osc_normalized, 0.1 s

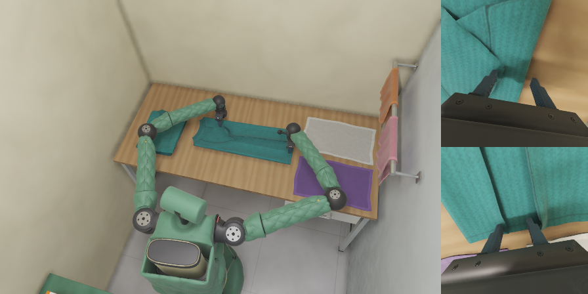R 726 -523 843, 0 0 -100, 99 -13 0, 50. L 905 -38 850, 0 0 -100, 99 -13 0, 70. Base. Camera -448 -414 2698, 52 16 -84, 15 -98 -10

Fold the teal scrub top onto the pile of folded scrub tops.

[0.003, -0.003, 0.013, 0.000, 0.000, 0.000, 0.09, 0.007, -0.002, 0.010, 0.000, 0.000, 0.000, -0.28, 0.000, 0.000, 0.000]
